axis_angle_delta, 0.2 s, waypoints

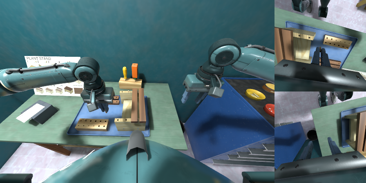R 368 -236 246, 0 1 -100, 1 100 1, 50. L 354 150 199, 0 0 -100, 3 100 0, 6. Base. Head 0 45. Camera 111 0 558, 71 0 -71, 0 -100 0

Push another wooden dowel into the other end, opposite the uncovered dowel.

right position: 0.0 0.0 0.0
left position: -0.8 -5.5 -0.1; rotation: -1.00 -0.08 0.05 0.5; gripper: 0.0
base: 0.0 0.0 0.0
